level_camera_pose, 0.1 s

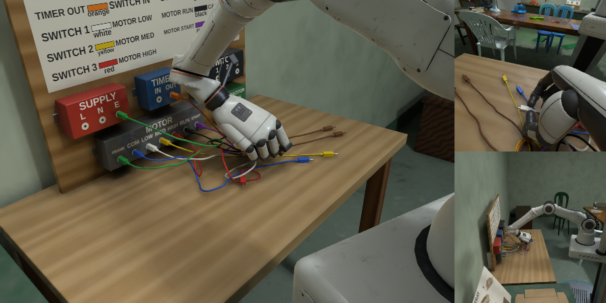R 99 472 857, 34 88 33, 69 0 -72, 0, tips 21 51 155, 27 77 156, 9 64 89, -15 61 79, -31 59 72. Base. Camera 497, -2 48 88, 100 4 0
R525618464534588533569500428000t500500500i500500500m500500500r500500500l500500500 B500500500

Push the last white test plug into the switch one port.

R524611467529589536575501434000t506522488i503481488m500499500l501500501
